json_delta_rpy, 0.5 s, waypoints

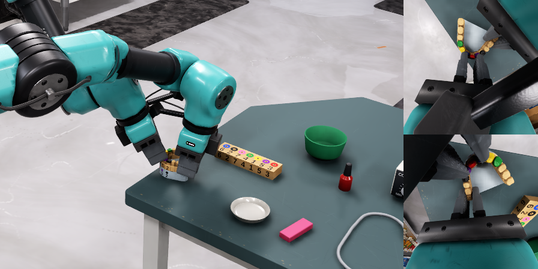R 803 9 31, -12 12 -99, 69 73 0, 11. L 755 62 46, 44 -11 -89, -24 -97 0, 16. Camera 248 -1014 757, 43 76 -49, 88 -46 6

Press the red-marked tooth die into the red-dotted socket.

{"right": {"position": {"x": -0.2, "y": 0.3, "z": -0.1}, "rotation": {"roll": 0.0, "pitch": 0.0, "yaw": 0.1}, "grip": 0.08}, "left": {"position": {"x": 1.5, "y": 3.2, "z": 8.7}, "rotation": {"roll": 0.1, "pitch": 0.0, "yaw": 0.0}}}
